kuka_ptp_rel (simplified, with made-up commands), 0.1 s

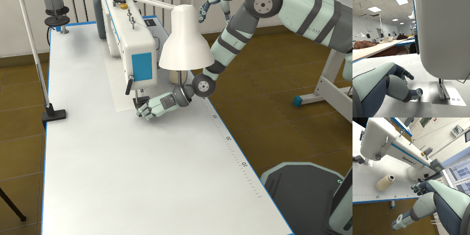R joints 133 -14 66 73 67 -13 -2, 526 98 215, 0 0 -100, 100 0 0, 81, tips 13 -10 103, 18 89 104, 3 90 105, -11 90 102. L joints 114 11 2 95 36 37 81, 617 379 15, 69 -4 -72, -25 -95 -18, 17, tips 13 -20 104, 12 -62 105, 6 -36 62, -8 -34 55. Torso joints 633. Camera 201 946 592, 36 -67 -65, -87 -49 2

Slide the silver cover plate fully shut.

R: PTP_REL {A1 0.02, A2 0.04, A3 0.03, A4 0.08, A5 0.01, A6 0.03, A7 0.04}
L: PTP_REL {A1 0.62, A2 0.00, A3 0.00, A4 0.43, A5 0.06, A6 -0.15, A7 -0.10}
L: GRIP(24.6)
L: SET_thumb({thumb_x -0.2, thumb_y 1.0, thumb_z 0.0})
